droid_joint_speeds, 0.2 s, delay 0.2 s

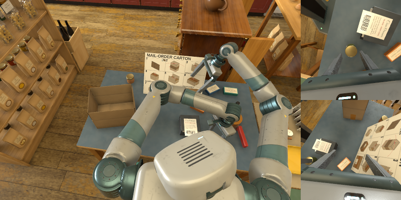R joints 80 26 -63 79 98 -94 -52, 677 -74 239, -12 44 -89, 97 26 0, 122. L joints 83 -11 -92 95 83 -90 46, 422 -208 99, 0 0 -100, 88 48 0, 72. Torso joints 751. Base. Camera -14 87 1029, 56 10 -82, 14 -99 -2

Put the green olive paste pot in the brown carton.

[0.00, 0.00, 0.00, 0.00, 0.00, 0.00, 0.00, 0.04, -0.18, 0.03, -0.16, -0.04, -0.18, 0.12, -0.04, 0.32, 0.000, 0.000, 0.000, 0.00]
